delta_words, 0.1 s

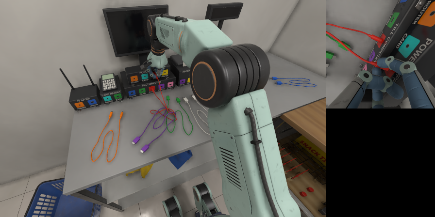R -35 374 589, -8 97 24, -32 -26 91, 17, tips 0 29 102, 10 -4 143, -10 -3 143. Base. Head -21 47. Camera 490, 0 73 68, 100 0 0

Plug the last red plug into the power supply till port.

R left 2 up 2 away 2 tipaway 0 open 3t500500500i478500487m522499487 B500500500
